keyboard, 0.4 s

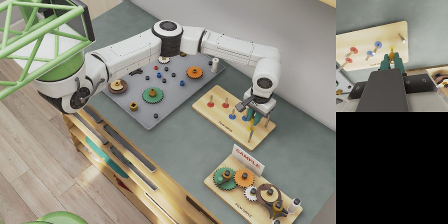R 283 1019 732, 0 100 0, 71 0 -70, 16. Base. Camera 1916, -1 80 60, 100 2 0

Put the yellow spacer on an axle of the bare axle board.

> f10 x16
